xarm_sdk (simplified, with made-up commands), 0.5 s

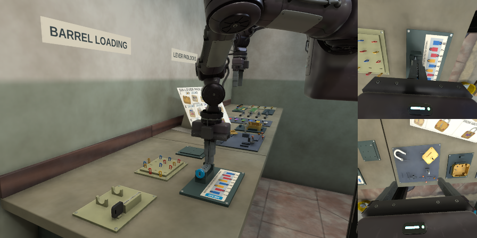R 417 -316 286, 0 0 -100, 0 -100 0, 110. L 388 189 64, 0 0 -100, -100 2 0, 2. Base. Camera 185 856 325, 42 -89 -19, -90 -43 3
right.set_servo_cartesian([417.2, -316.1, 286.3, -179.9, 0.1, 0.0])
right.set_gripper_position(850)
left.set_servo_cartesian([388.2, 189.2, 64.2, 179.8, 0.1, -90.9])
left.set_gripper_position(13)
base.move(0.0, 0.0, 0.0)

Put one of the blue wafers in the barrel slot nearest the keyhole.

right.set_servo_cartesian([417.4, -316.2, 286.2, -179.9, 0.1, 0.0])
left.set_servo_cartesian([388.2, 189.0, 64.0, 179.8, 0.1, -90.9])
left.set_gripper_position(98)
